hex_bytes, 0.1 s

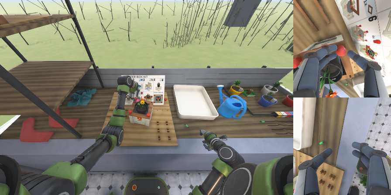R 388 674 257, 18 91 37, 29 31 -90, 49, tips 0 -34 145, 12 33 146, -12 33 146. L -99 615 602, 4 100 3, 55 -5 83, 26, tips 0 22 145, 12 -21 146, -12 -21 147. Base. Head 0 46. Camera 798, 0 72 70, 100 0 0

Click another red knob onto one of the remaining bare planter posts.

8008008008008008009B98008008008008008008008008007FC8037EA82780B7FFC4B800800800800800800800800800800800800800800
